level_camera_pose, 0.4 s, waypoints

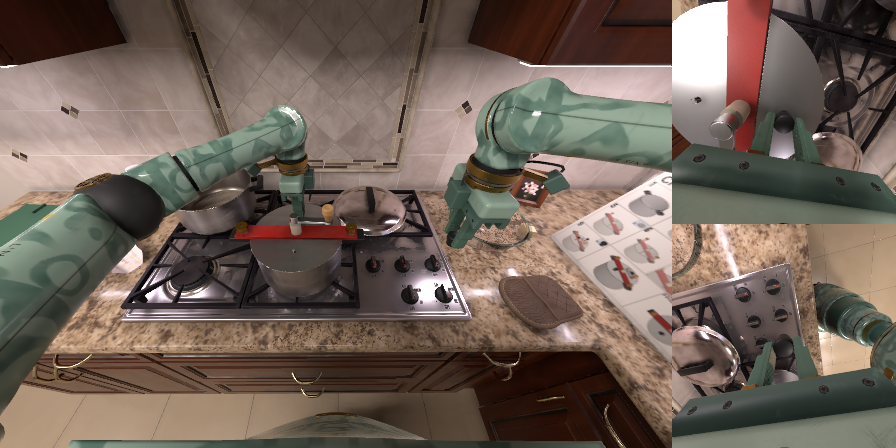R 225 313 283, 0 100 0, 0 0 -100, 26. L -95 388 442, 0 100 0, 2 0 100, 26. Base. Head 0 45. Camera 596, 0 71 71, 100 0 0
R556578321500600500500500400026 L476597360500600500502500600026 B500500500 E500500

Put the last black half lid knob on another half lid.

R556578321500600500500500400000 L476596360501600500502500600001
